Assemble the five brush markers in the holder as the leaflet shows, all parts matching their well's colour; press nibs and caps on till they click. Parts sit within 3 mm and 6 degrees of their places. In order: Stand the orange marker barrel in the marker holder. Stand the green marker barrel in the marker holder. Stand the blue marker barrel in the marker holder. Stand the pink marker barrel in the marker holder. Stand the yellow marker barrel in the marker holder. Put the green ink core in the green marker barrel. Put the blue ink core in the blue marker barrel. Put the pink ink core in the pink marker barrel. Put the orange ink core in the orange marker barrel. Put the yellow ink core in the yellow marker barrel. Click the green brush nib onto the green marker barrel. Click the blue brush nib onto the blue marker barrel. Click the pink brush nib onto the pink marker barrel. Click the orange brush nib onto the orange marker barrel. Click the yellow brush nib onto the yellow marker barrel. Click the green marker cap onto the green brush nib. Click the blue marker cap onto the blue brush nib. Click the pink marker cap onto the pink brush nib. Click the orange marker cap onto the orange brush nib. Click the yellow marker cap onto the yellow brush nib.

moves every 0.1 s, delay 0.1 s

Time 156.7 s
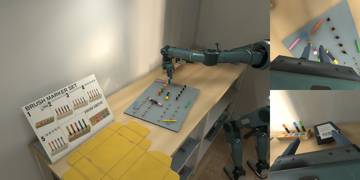C532 R650667683412517545546500589110e762630630 L564672574520598505525500403029e612613525

L484502470499517510500
L484502469499516510500
L484503470500516511500
L484503470501516511500e508508474
L484503470501516510500e510510475
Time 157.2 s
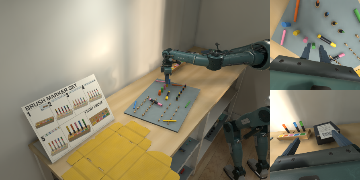C532 R650667683412517545546500589110e762630630 L555673558502600500494500400029e615614512

L484503471502516510500
L484503472503517510500
L484504471503517510500
L484504472503516510500
L484504472504516510500
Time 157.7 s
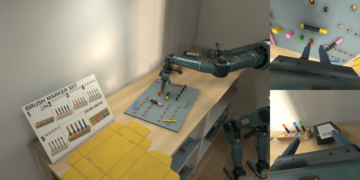C532 R650667683412517545546500589110e762630630 L547675542484598507464500407029e620618499

L485505472505517509500
L485506473506517509500
L486508475506516508500e509513490
L488509476505514507500e505515495
L491509482504511505500e504510498
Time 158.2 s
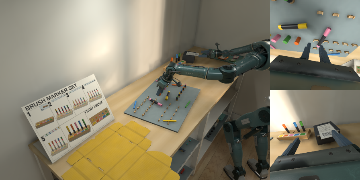C532 R650667683412517545546500589110e762630630 L539678528472593522438500422029e625623491

L494508489503507504500
L497504495
L499501498500501501500
hold
hold
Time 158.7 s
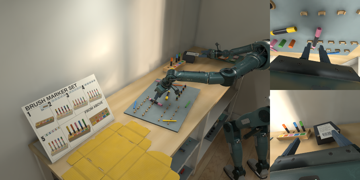C532 R650667683412518545546500589110e762630630 L536681522469590530429500429029e626626490

hold
L499507499
L499514499
L499520500
L500522500
L500517500
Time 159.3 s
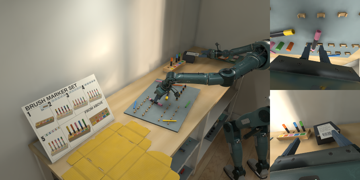C532 R650667683412518545546500589110e762630630 L535686522469590530429499429029e626627491

L500510500
L500504500500500499500
hold
hold
L500500500500500500471
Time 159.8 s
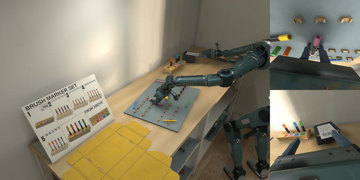C532 R650667683412518545546500589110e762630630 L535691522470591530429500429029e625629493

hold
hold
hold
hold
L500497500
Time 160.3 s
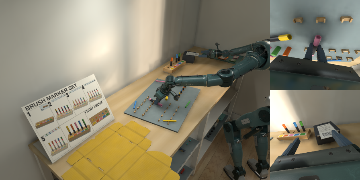C532 R650667683412517545546500589110e762630630 L535691522470591530429500429016e625629493

L500493500
L500486499
L500480499
L500478500
L500481500
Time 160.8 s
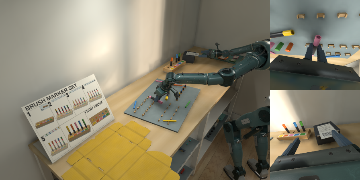C532 R650667683412517545546500589110e762630630 L535684522470591530429500429016e625627492

L500489500
hold
hold
hold
L505497503499503500500
L510494506498506499500
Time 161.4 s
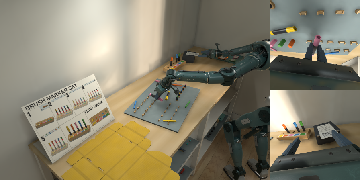C532 R650667683412518545546500589110e762630630 L535680522470591530429500429016e625625491

L518492511496510497500
L524491515495514495500
L528491518494516495500
L529492519493517495500
L528492519493518495500
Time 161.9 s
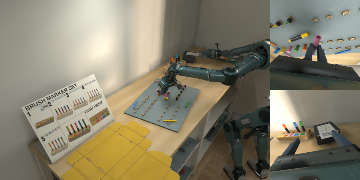C532 R650667683412517545546500589110e762630630 L547676529482595527415499447016e627623488

L527493519493518495500
L527494520492518496500
L526494520492517497500e498499503
L524494520492517498500
L523494520492518498500
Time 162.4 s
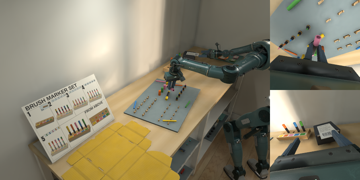C532 R650667683412517545546500589110e762630630 L561672539496599517403500477016e627620488

L522494520491518499500
L521494520491517499500
L520495520492517500500
L519495521492518500500
L518495521491518501500
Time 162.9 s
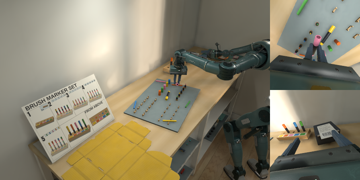C532 R650667683412518545546500589110e762630630 L573669550499600501400499510016e624617492

L517495522491517502500
L515495522492517502500
L515495522492517502500
L514495523492518503500
L513495524493518504500
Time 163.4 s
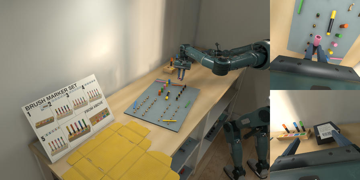C532 R650667683412518545546500589110e762630630 L582667562494599486409500541016e619615500

L512495524493517504500
L511495524493517504500
L510496525493518505500
L509496526494518506500
L508496526494517506500
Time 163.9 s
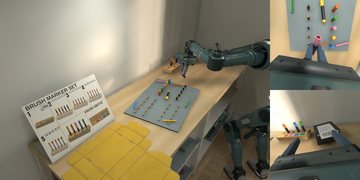C532 R650667683412518545546500589110e762630630 L588664575479595478427500569016e615613511

L507495526495517506500
L506495527495518507500
L506496528495518507500
L505496529496517507500
L504496529497517508500
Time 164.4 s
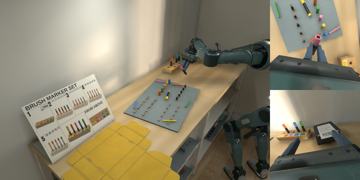C532 R650667683412518545546500589110e762630630 L591662589461589479453500588016e612613524

L503496529497518508500
Re501500500 L503496530497518508500e499496520
L502496531498518508500e500495519
L501496532499518509500
L501497531499517509500
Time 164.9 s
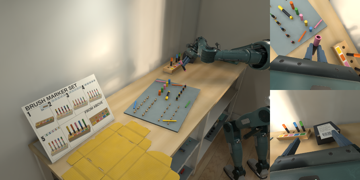C532 R650667683412518545546500589110e762630630 L593660605443581491484500599016e612611535

L501497532500517509500
L500497533500518508500
L499497533501518508500
L498498534502518509500
L498498534502518509500
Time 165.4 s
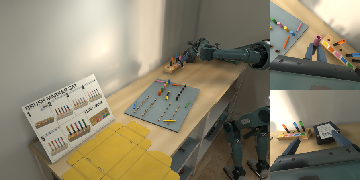C532 R650667683412518545546500589110e762630630 L593658622431571511516499599016e612611543

L498498535502518508500
L498498535503517508500
L497499535504517508500e502499507
L496500536504518508500
L496500536505518507500
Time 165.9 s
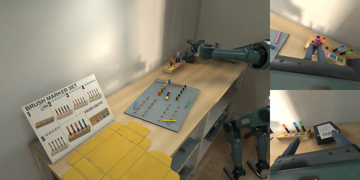C532 R650667683412518545546500589110e762630630 L592658639428560535543500590016e613612548

L496502536505518507500
L495505536505518507500
L495508535506517506500
L495513530506515505500
L496517523504512504500
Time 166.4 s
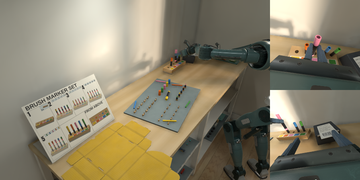C532 R650667683412518545546500589110e762630630 L589660660438546564572500570016e614615552

L497517514502507502500
L499513506502503500500
L500506501501501500500
L500502500
hold
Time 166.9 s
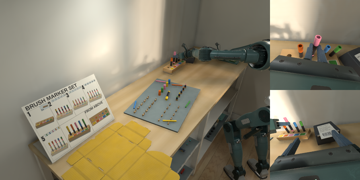C532 R650667683412518545546500589110e762630630 L589667665443542571578500563016e615618555

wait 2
L500503500
L501507501
L501508501
L501507500
L500506500
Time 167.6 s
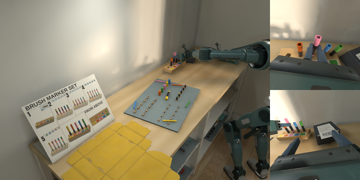C532 R650667683412518545546500589110e762630630 L589669665443542571578500563016e615619556

L500505500
L500504500
hold
hold
hold
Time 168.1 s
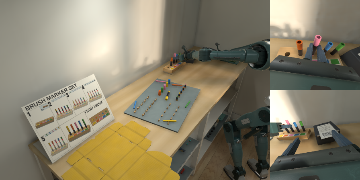C532 R650667683412518545546500589110e762630630 L589671665443542571578500563016e615620556

L500510500
L500520500500500499500
L500518500
L500508500500500499514
L500501500500500500500
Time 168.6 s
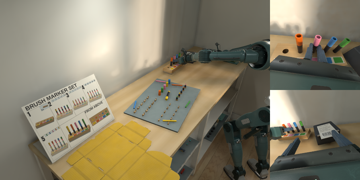C532 R650667683412518545546500589110e762630630 L589677665444543571578499563016e616623558

hold
hold
hold
hold
L503497496
L507495491
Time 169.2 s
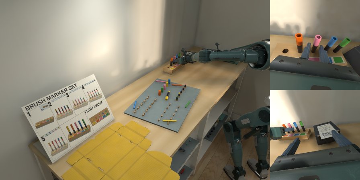C532 R650667683412518545546500589110e762630630 L589677665444543571578499563030e616623558

L509490483499498499500
L508487476497495498500e494487482
L503487470495491496500
L498490467494488494500
L493494466493486492500
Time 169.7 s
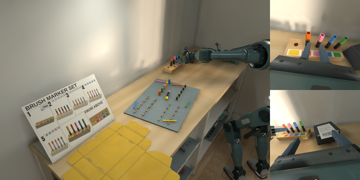C532 R650667683412517545546500589110e762630630 L592672655440547565573499568030e614619550

L491497466492485491500
L490499466493484490500
L490499466493484490500
L489500466494484490500
L490501467494484490500
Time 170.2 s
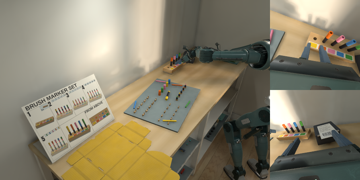C532 R650667683412517545546500589110e762630630 L587670635435566538550499587030e612615543

L490501468495484489500
L490500468496484489500
L491501468496485489500
L491501468497485489500
L491502469498484489500
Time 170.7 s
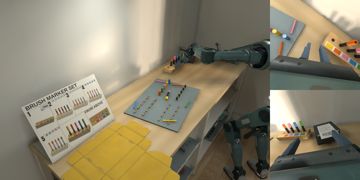C532 R650667683412517545546500589110e762630630 L582670618442580515523499597030e612614537

L491502468498484489500
L492501469499485488500
L492501469499484488500
L492502470500484489500
L492502471501485489500
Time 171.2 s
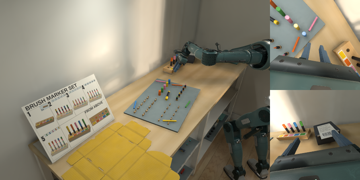C532 R650667683412517545546500589110e762630630 L577671602459591498494499600030e612613529

L492502470502485488500
L492502471502484489500
L492502472503484489500
L492502472503484489500
L492502472504485489500
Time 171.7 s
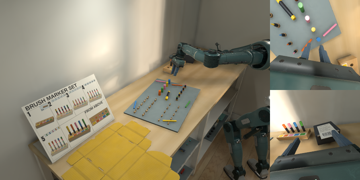C532 R650667683412518545546500589110e762630630 L573672587480598493466499594030e613613521

L492502472505485490500
L492503473506485490500
L492503473506485490500
L491503473506484491500
L491502474507484491500
